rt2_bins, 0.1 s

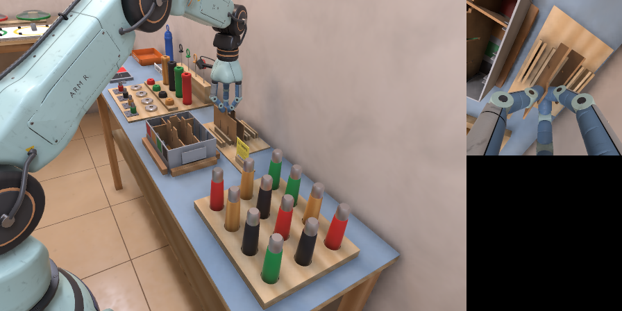R 607 87 90, 0 0 -100, 93 -37 0, 0, tips 0 -9 146, 5 4 146, -6 5 145. Base. Camera -93 -438 518, 68 47 -57, 60 -80 5

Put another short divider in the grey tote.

0 127 128 135 128 128 141 230 128 128 128 128 128 128 128 128 128 128 128 128
